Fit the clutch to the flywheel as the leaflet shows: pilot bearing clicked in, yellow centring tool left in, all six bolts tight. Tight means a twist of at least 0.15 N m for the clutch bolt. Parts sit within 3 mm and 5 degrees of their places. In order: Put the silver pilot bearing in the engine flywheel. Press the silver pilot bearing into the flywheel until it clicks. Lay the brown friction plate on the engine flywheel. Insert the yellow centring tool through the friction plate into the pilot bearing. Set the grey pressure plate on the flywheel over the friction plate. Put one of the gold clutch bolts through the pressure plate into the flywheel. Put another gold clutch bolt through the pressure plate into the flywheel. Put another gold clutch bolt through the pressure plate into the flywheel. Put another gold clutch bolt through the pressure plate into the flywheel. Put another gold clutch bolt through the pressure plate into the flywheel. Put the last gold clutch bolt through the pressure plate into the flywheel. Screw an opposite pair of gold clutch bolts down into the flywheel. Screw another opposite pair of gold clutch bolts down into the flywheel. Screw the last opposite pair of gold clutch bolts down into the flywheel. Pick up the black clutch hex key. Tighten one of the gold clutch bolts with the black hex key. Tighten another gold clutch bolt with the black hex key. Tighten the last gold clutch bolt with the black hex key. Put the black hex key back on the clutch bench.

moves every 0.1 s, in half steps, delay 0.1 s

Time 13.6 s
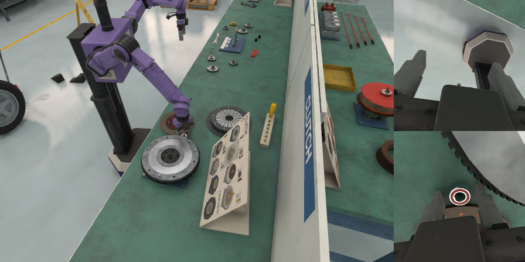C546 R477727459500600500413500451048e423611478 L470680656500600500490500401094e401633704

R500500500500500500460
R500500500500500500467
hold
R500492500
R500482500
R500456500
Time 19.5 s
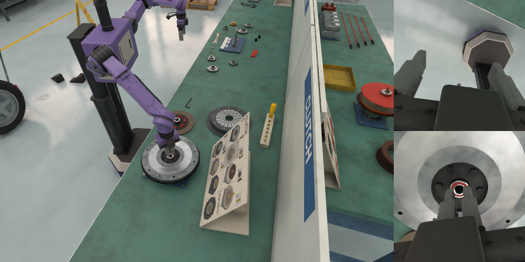C546 R464708415500600500413500451012e406612460 L470680656500600500490500401094e401633704

R500528500
R500532500
R500530500
R500524500
R500528500
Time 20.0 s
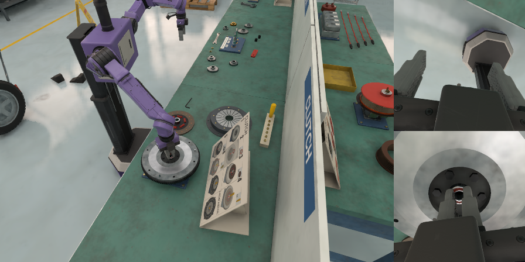C546 R464712415501600500413500451012e407614459 L469680656500600500490500401094e401633704

R500530500
hold
R500520500
R500508500
R500490500
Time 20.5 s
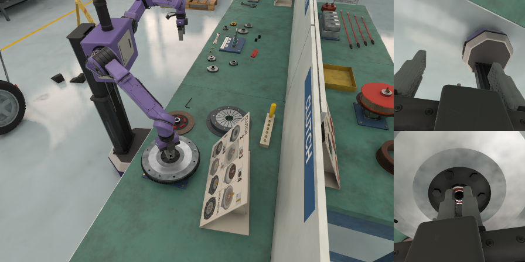C546 R463712415500600500413500451013e407615459 L469680657500600500490500401094e401633704

R500464500
R500446500
R499440503500500500500
R499456503
R500478500
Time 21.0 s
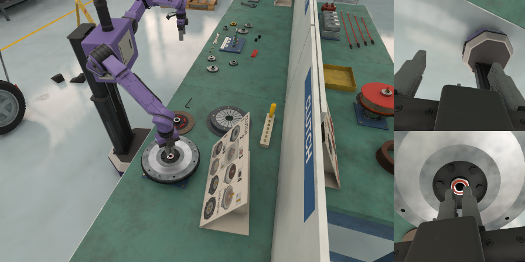C546 R463705415500600500413500451012e405611460 L469680656500600500490500401094e401633704

hold
hold
hold
hold
hold
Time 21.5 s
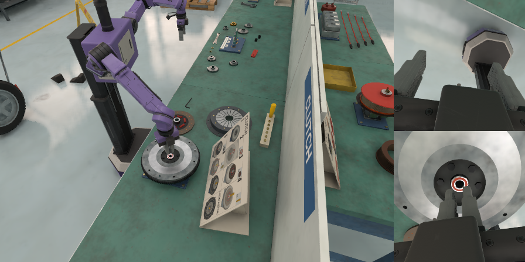C546 R464703414500600500413500452012e405610461 L470680656500600500490500401094e401633704

hold
R501500517500500500540
R502502541500500500540
R503502581500500500525e493460528
R503502614
